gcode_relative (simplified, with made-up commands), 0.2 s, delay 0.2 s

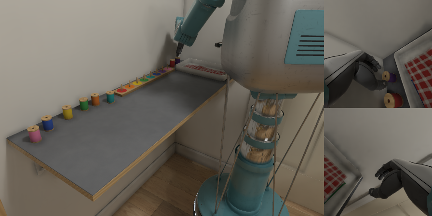R 423 -29 99, 20 -28 -94, 77 -55 33, 40, tips 15 19 124, 21 74 125, 4 74 125. L 645 268 74, 8 18 -98, -96 29 -2, 40, tips 15 -19 124, 21 -74 125, 4 -74 125. Base. Camera -798 502 461, 88 -9 -47, -8 -100 3

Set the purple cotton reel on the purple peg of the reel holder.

T1 G91 G1 X0.0 Y0.0 Z0.0 A0.0 B0.0 C0.0 S39.8
T2 G91 G1 X0.0 Y0.4 Z-11.7 A0.0 B0.0 C0.0 S40.0
